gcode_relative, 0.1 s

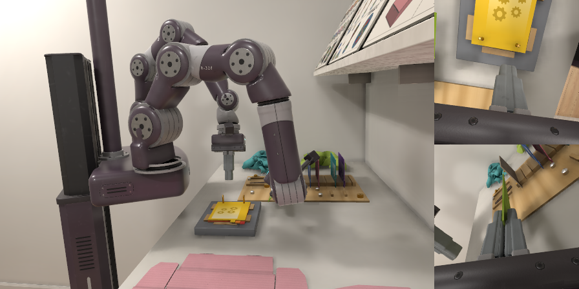R 388 -193 101, 36 92 -18, 72 -39 -57, 6. L 265 -84 100, -11 -23 -97, -91 42 0, 0. Base. Camera 13 -1036 356, 22 96 -16, 97 -24 -6

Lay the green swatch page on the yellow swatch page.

T1 G91 G1 X-13.6 Y-11.6 Z-2.3 A3.3 B7.9 C-0.2 S0.0
